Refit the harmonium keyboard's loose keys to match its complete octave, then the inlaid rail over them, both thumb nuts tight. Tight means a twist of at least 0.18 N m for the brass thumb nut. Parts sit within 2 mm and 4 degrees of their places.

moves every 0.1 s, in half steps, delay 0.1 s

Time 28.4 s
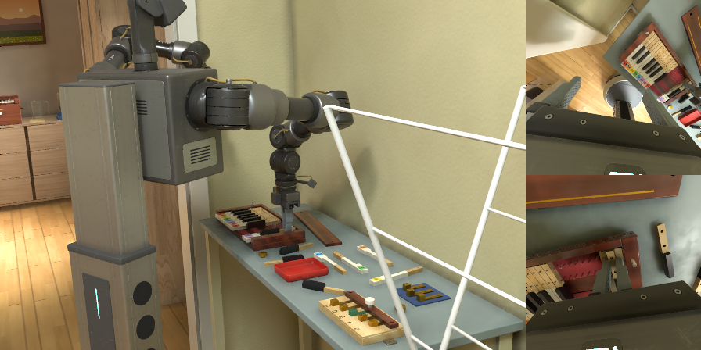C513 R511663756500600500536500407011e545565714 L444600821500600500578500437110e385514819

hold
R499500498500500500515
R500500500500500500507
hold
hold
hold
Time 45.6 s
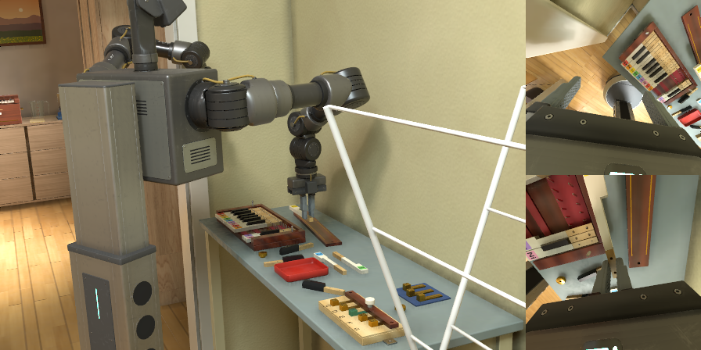C513 R524651751501600500587500549011e550549710 L444600821500600500578500437110e385514819

R447500560501394502500
R445500561502392499500
R447500560502394499500
R447500560500394500500e430480560
R453504554500404500500e432484554
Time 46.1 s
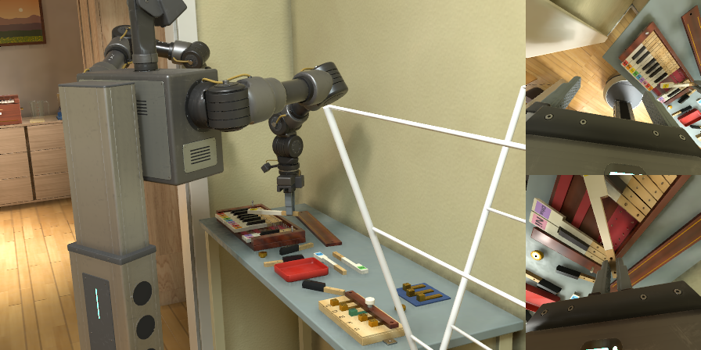C513 R511651766500600500517500599011e535545724 L444600821500600500578500437110e385514819

R458512547500418500500
R471526535503442501500
R483540519501464502500
R495536507
R499522503
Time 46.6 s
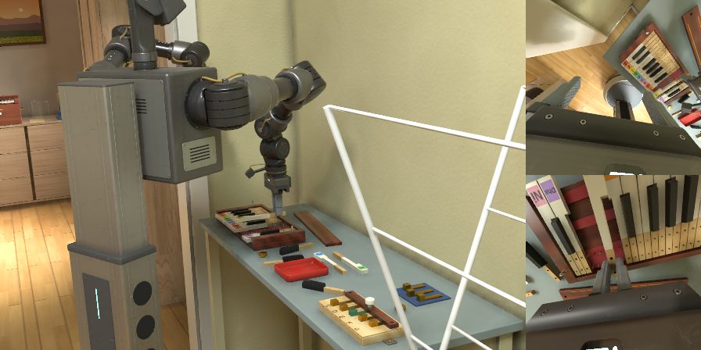C513 R503657774500600500465500594011e525548732 L444600821500600500578500437110e385513819

R500510500
hold
hold
R500498500500498500500
hold
